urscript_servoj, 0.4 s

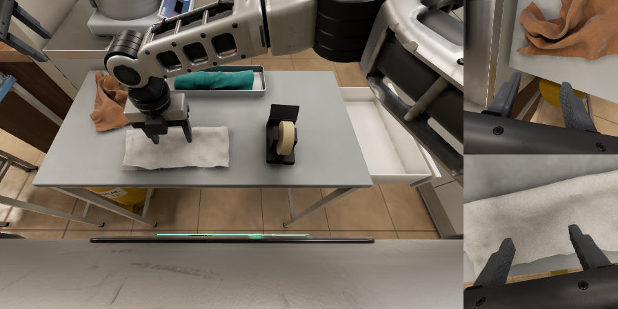R joints 90 -15 -108 75 95 -73 85, 360 145 855, 0 -1 -100, 6 -100 1, 70. L joints 64 63 -46 82 75 -89 -79, 526 431 982, 31 -7 -95, -95 0 -31, 50. Torso joints 397. Base. Head 0 62. Camera 104 0 1251, 47 0 -88, 0 -100 0
servoj([1.5789, -0.2549, -1.8813, 1.3036, 1.6649, -1.2774, 1.4804]) # right
rq_move(92) # right
servoj([1.1135, 1.1057, -0.8107, 1.4247, 1.3163, -1.5536, -1.3744]) # left
rq_move(139) # left
set_torso([0.397])
set_base([0.000, 0.000, 0.0000])
set_head([0.0023, 1.0827])

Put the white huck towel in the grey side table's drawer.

servoj([1.5101, -0.2657, -1.9252, 1.2662, 1.6191, -1.2357, 1.4801]) # right
set_head([0.0048, 1.0808])
